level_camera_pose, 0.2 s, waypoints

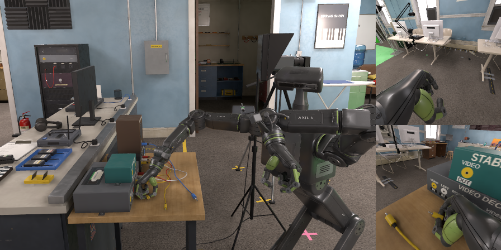R -178 680 1261, 19 87 -46, -92 0 -39, 0, tips 19 39 104, 18 60 106, 6 44 66, -10 40 60, -21 40 54. L 235 410 798, -37 85 -36, -70 -1 71, 12, tips 17 -27 106, 18 -66 108, 6 -43 74, -10 -40 66, -21 -39 59. Base. Camera 1516, 0 26 96, 100 1 0
R456670565519587454408500461000t500500500i500500500m500500500r500500500l500500500 L559602450463585464430499571012t500500500i500500500m500500500r500500500l500500500 B500500500

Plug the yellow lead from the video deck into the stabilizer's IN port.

R457667565517587453406500465000t503519486i505479487m500500497r500501497l500500499 Lr500500499
